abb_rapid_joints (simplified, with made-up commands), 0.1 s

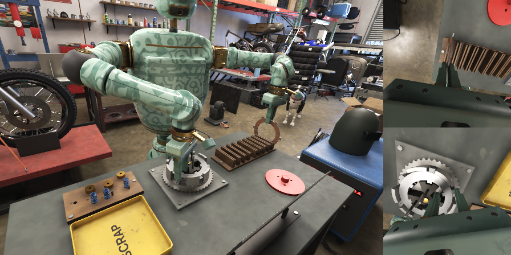R joints 98 25 -105 86 -115 90 -8, 519 -118 928, 0 0 -100, 67 -74 0, 35. L joints 96 73 -91 122 -126 107 27, 395 335 994, 0 0 -100, 21 -98 0, 6. Torso joints 334. Base. Camera 951 -299 1304, -81 39 -43, 40 91 6
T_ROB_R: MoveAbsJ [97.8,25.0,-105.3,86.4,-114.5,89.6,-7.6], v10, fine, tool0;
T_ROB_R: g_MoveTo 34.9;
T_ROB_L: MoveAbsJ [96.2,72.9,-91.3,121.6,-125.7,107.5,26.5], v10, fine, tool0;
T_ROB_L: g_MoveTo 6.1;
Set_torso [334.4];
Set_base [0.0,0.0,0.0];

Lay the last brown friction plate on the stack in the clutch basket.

T_ROB_R: g_MoveTo 41.4;
T_ROB_L: g_MoveTo 0.0;
Set_base [0.2,0.1,0.0];
